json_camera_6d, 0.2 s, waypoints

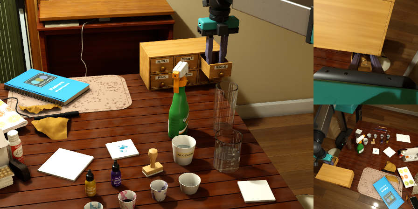R 200 -137 1603, -2 87 49, 96 -12 24, 35. Camera 750, 2 -87 -49
{"arm": {"position": [0.200, -0.137, 1.603], "rotation": [-0.264, -0.480, 0.837, 0.964, -0.116, 0.238], "gripper": 0.035}}

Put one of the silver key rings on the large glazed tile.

{"arm": {"position": [0.200, -0.134, 1.604], "rotation": [-0.264, -0.480, 0.836, 0.964, -0.116, 0.238], "gripper": 0.035}}
